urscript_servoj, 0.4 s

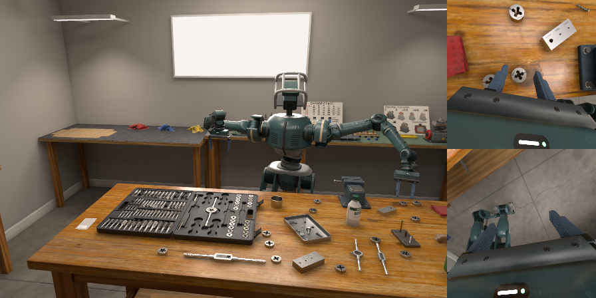R joints 133 88 -108 126 107 -109 41, 301 -368 175, 0 1 -100, 0 -100 -1, 110. L joints 38 113 -68 86 136 -40 137, 336 665 56, 53 -1 -85, -1 -100 0, 54. Torso joints 387. Base. Camera 2055 401 756, -88 -37 -29, -39 92 -1
servoj([2.3297, 1.5379, -1.8834, 2.2016, 1.8702, -1.9078, 0.7127]) # right
rq_move(0) # right
servoj([0.6630, 1.9765, -1.1797, 1.5019, 2.3671, -0.6900, 2.3849]) # left
rq_move(131) # left
set_torso([0.387])
set_base([0.000, 0.000, 0.0000])

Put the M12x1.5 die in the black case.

servoj([0.6720, 1.9379, -1.2349, 1.4888, 2.3786, -0.6397, 2.3538]) # left
